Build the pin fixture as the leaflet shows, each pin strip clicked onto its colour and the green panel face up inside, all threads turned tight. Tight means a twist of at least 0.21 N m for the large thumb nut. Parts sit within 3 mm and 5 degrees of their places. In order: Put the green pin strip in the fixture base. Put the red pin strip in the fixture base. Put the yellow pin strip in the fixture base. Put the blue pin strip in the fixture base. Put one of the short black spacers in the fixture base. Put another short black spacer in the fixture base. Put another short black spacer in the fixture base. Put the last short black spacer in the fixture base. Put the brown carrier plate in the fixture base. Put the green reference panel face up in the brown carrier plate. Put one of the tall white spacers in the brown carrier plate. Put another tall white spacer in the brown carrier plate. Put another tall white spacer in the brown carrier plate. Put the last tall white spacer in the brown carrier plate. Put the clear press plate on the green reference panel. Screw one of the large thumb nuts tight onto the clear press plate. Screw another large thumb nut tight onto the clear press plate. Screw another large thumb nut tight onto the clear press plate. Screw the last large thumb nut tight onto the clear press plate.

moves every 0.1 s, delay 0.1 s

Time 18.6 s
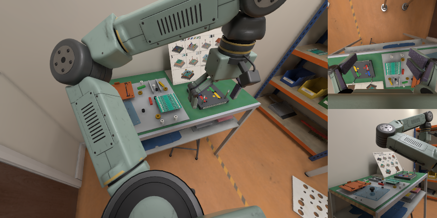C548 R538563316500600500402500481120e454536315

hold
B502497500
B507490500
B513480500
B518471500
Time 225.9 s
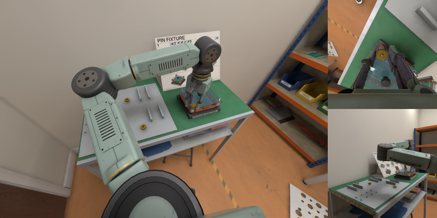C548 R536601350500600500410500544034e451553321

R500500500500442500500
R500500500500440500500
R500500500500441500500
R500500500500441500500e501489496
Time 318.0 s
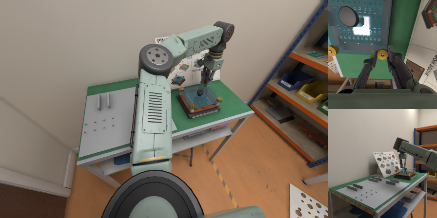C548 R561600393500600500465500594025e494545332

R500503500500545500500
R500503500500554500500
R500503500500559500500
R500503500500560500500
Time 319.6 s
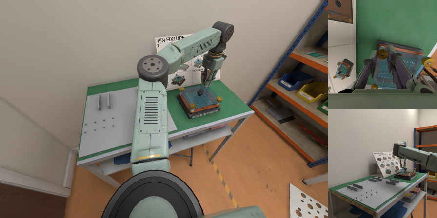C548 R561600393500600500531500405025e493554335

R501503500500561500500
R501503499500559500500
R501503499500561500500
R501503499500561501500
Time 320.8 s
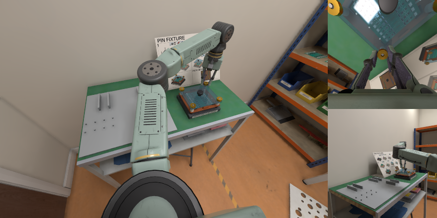C548 R561601393500600500418500557025e493558336

hold
hold
R500503500499492500510
R499503500499481500508
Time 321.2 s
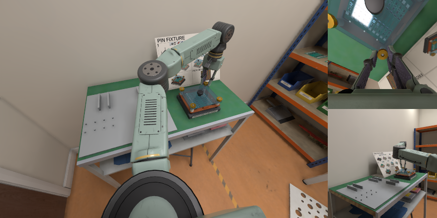C548 R561601393500600500421500561025e493558336

R499502500500463500500
R499499500500448500500
R500498500500441500500
R501499500500440500500
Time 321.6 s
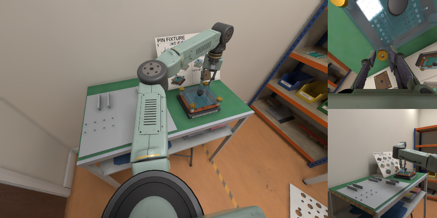C548 R561601393500600500400500508033e493557336

R501500500500440500500
R500500500500440500500
R500500500500440500500
R500499500500440500500
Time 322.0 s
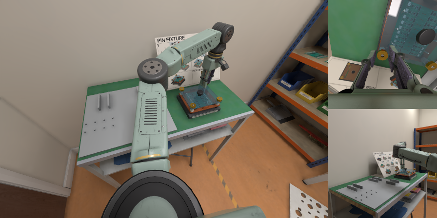C548 R561601393500600500429500430033e493555335

R500499500500438500500
R499500500500438500500
R500500500500439500500
R500500500500439500500
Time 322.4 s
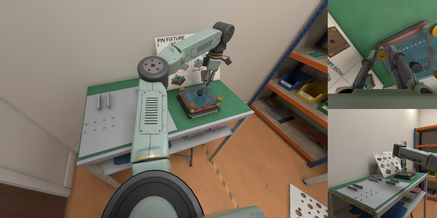C548 R561601393500600500508500400033e493553335

R500499500500439500500
R500499500500439500500e499499499
R500499500500439500500
R500500500500439500500
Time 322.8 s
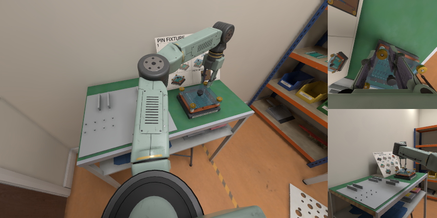C548 R561601393500600500581500441033e493552335

R500500500500438500500
R500500500500439500500
R500500500500438500500
R500500500500440500500
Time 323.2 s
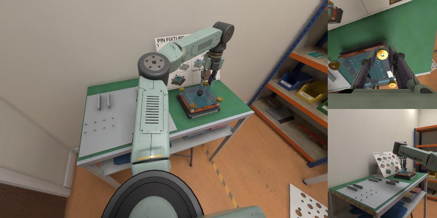C548 R561601393500600500597500524033e494550334

R500499500500439500500
R500499500500439500500
R500500500500439500500
R500500500500438500500
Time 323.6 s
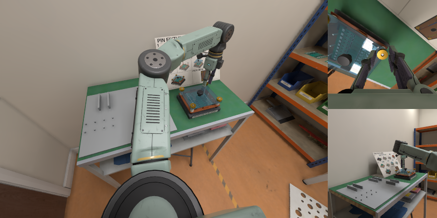C548 R561601393500600500544500590033e494547333

R500499500500440500500
R500499500500443500500
R500500500500463500500
R500500500500485500500
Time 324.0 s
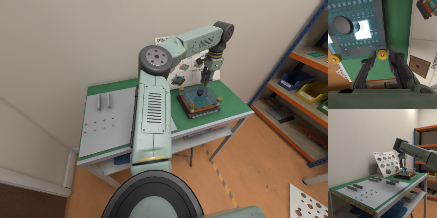C548 R561600393500600500465500594033e494545332

hold
hold
R500500500500503500489
R500500500500508500500
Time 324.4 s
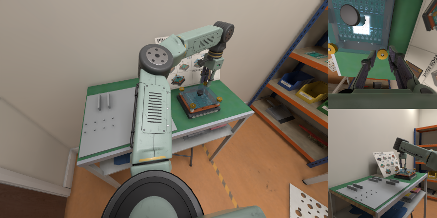C548 R561600393500600500460500592033e494545332

R500500500500519500500
R500500500500531500500
R500500500500544500500
R500500500500554500495
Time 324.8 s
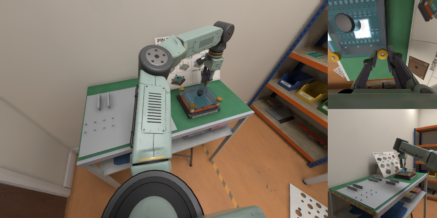C548 R561600393500600500492500600026e494546333

R500500500500558500500
R500500500500560500500
R500500500500559500500
R500500500500560500500
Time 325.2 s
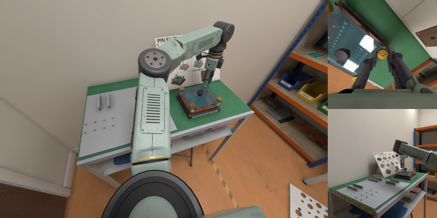C548 R561600393500600500567500574026e494549333

R500500500500560500500
R500500500500559500500
R501500500500558500500
R501500500500560500500
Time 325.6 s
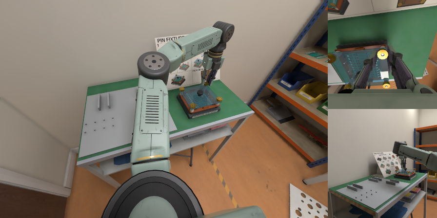C548 R561600393500600500600500499026e493551334

R501501500500560500500
R501501500500560500500
R501501500500559500500
R501501499500560500500
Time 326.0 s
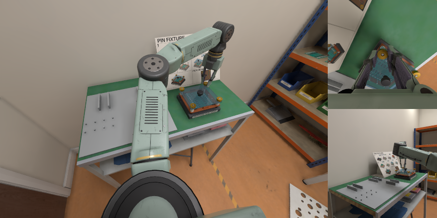C548 R561600393500600500566500425026e493553335

R501501499500560500500
R501501499500559500500
R501501499500559500500
R500501499500560500500
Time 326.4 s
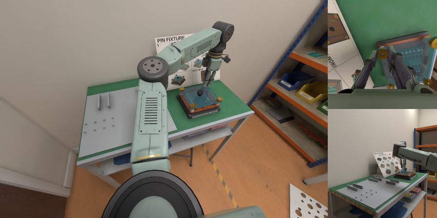C548 R561601393500600500487500401026e493555335

R500501499500559500500
R500501499500559500500
R500501499500561500500
R500501499500560500500
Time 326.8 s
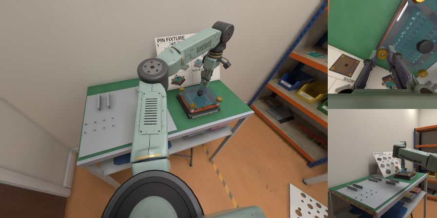C548 R561601393500600500418500443026e493556335

R500501499500559500500
R500501499500559500500
R500501499500559500500
R499501499500557500500
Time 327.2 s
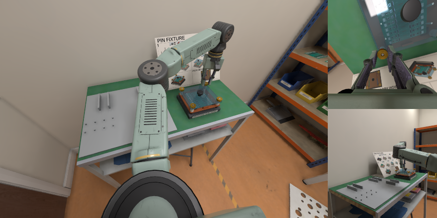C548 R561601393500600500403500524026e493557336

R499501500500536501500
R499501500500515501500
hold
R499501500500500500500
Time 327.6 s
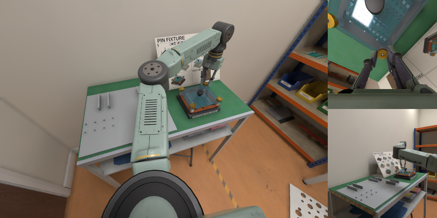C548 R561601393500600500422500562026e493558336

R499501500500498500510
R499501500500491500508
R499501500500481500500
R499501500500463500500
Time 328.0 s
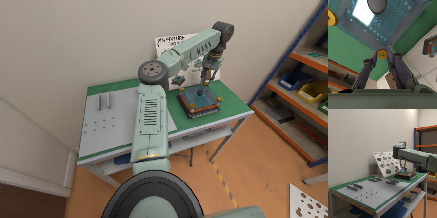C548 R561601393500600500415500552026e493558336

R499501500500448500500
R500500500499440500500
R500499500500439500500
R500499500500439500500
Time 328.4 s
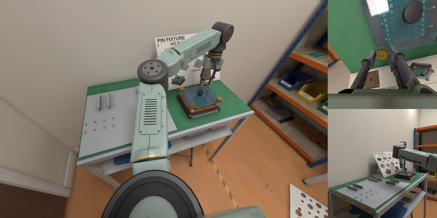C548 R561601393500600500403500476034e493556335

R500500500500439500500
R500500500500439500500
R501500500500439500500
R500500500500439500500
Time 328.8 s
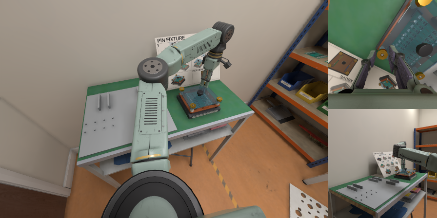C548 R561601393500600500456500410034e493555335

R500500500500440500500
R500500500500439500500
R500500500500439500500e499500499
R500500500500438500500
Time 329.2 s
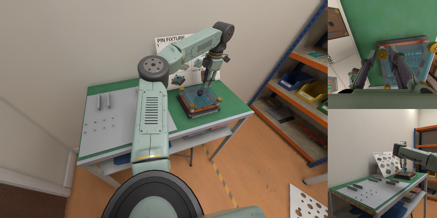C548 R561601393500600500539500408034e493553335

R500500500500438500500
R500500500500440500500
R500500500500439500500
R500500500500439500500
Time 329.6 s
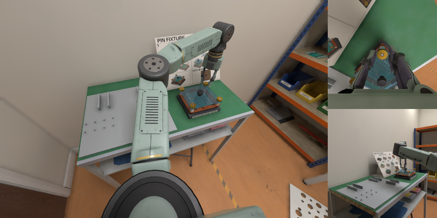C548 R561601393500600500595500470034e493552334

R500500500500438500500
R500500500500438500500
R500500500500439500500
R500500500500439500500
